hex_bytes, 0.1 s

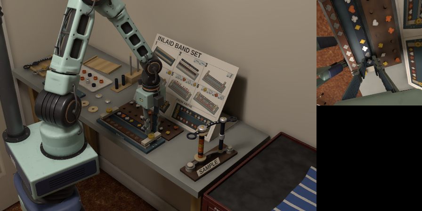R -26 1046 1386, 0 100 0, 73 0 68, 23. Base. Camera 1093, 0 56 83, 100 0 0

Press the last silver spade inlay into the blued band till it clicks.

8027FD7F2800800800C44800800800
